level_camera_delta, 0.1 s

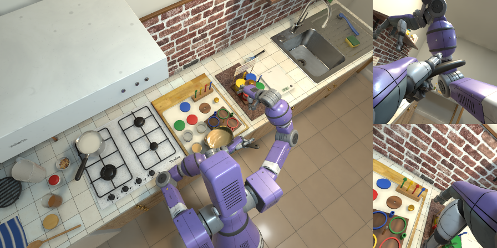R 325 1083 615, -3 100 7, -43 -7 90, 96, tips 15 -12 123, 24 101 126, 6 107 125, -10 40 66. L 360 1152 361, 95 24 -17, -28 49 -83, 0, tips 66 -96 79, 22 -42 66, 5 -38 61, -13 -44 61. Base. Camera 1411, 1 92 40, 100 -1 0

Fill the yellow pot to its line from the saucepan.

R500500499t500500500i500504499m500500500r500500499 L499500500502500505500t498500501i500499496m500497494r500498496 B500500500
